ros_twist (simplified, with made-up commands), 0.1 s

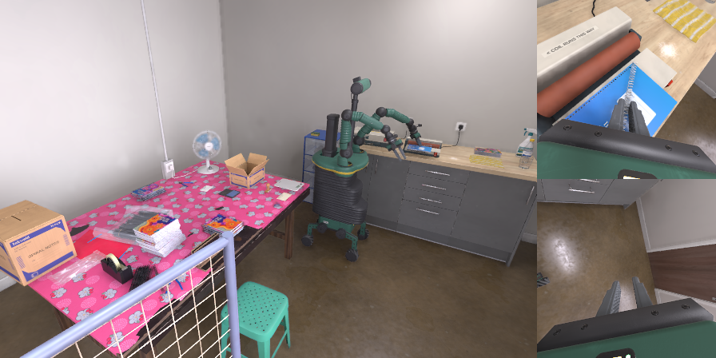R 493 -161 1070, 61 -3 -79, 79 -3 61, 26. L 562 515 1005, 46 30 -84, 54 -84 0, 11. Base. Camera 693 -2520 1865, -47 78 -41, 86 51 0

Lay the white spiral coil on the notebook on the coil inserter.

right_twist: {linear: {x: 0.000, y: 0.000, z: 0.000}, angular: {x: 0.00, y: 0.00, z: 0.00}}
right_gripper: {position: 0.026}
left_twist: {linear: {x: 0.001, y: -0.002, z: -0.028}, angular: {x: -0.03, y: 0.03, z: 0.01}}
left_gripper: {position: 0.009}
cmd_vel: {linear: {x: 0.000, y: 0.000}, angular: {z: 0.00}}
